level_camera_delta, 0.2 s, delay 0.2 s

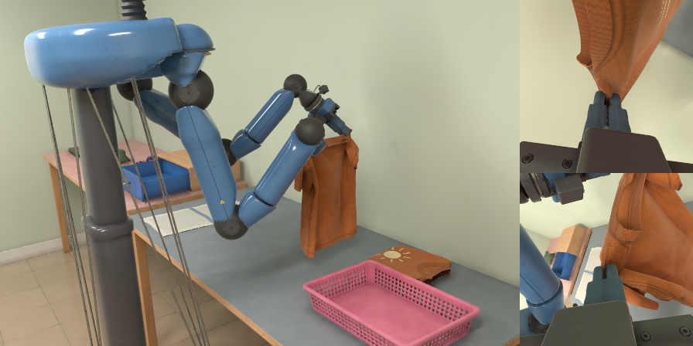R 123 326 1533, 3 36 93, 70 66 -28, 3. L 258 319 1685, 69 71 8, -51 41 75, 6. Base. Camera 759, -2 25 97, 100 6 0

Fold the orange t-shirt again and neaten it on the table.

R485522515494500500498 L486523515499500505501 B500500500
